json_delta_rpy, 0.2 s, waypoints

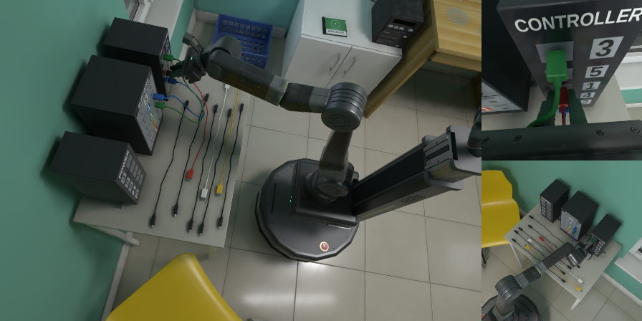R 726 -169 920, 77 1 -64, 1 -100 0, 17. Base. Camera 486 435 1754, -4 -37 -93, -98 -17 11

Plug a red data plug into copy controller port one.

{"arm": {"position": {"x": -0.5, "y": -0.2, "z": 0.2}, "rotation": {"roll": 0.1, "pitch": 0.2, "yaw": 0.0}, "grip": 0.24}, "base": {"forward": -0.1, "left": 0.0, "turn_left": 0.0}}
